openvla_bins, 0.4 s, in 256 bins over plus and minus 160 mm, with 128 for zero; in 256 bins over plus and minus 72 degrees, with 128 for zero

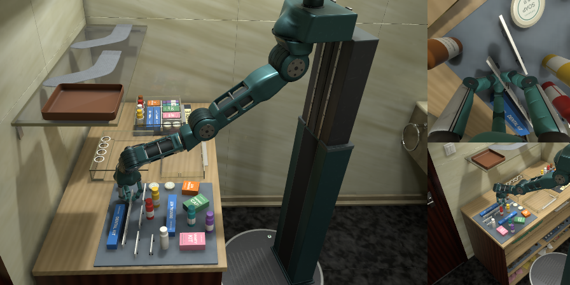R -319 210 1404, -4 82 57, 55 49 -68, 0, tips 0 -6 152, 10 6 152, -6 3 151. Base. Camera 1014, 4 -82 -57

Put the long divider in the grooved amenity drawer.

133 92 113 128 128 128 47 128 128 128 128 128 128 128 128 128 128 128 128
